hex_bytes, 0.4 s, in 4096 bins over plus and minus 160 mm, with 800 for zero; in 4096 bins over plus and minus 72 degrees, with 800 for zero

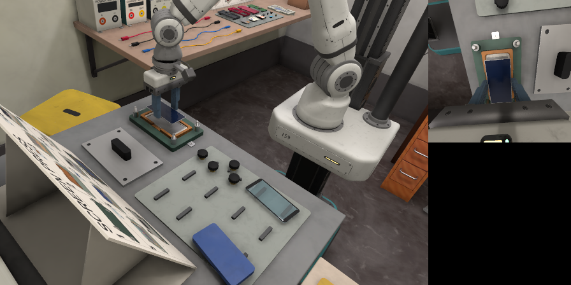R -81 482 711, 0 100 0, -67 0 -74, 52. Camera 544, 7 63 77, 99 -11 0

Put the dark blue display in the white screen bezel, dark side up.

7F87F282F8008008008FC
